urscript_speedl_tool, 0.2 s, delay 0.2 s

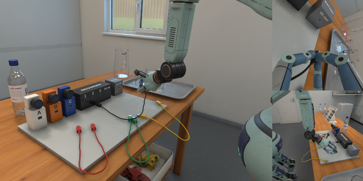R 41 297 858, -44 55 71, 60 -41 69, 5, tips 0 -14 145, 2 1 141, -13 8 146. Base. Camera 389, 2 34 94, 100 -5 0

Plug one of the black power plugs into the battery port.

speedl(in_tool([0.080, -0.040, 0.159, 0.46, 0.32, -0.32]), a=5)
rq_move(228)
set_thumb([0.000, -0.008, 0.008])
set_index([0.000, 0.000, 0.000])
set_middle([-0.004, 0.000, 0.009])
set_base([0.000, 0.000, 0.00])
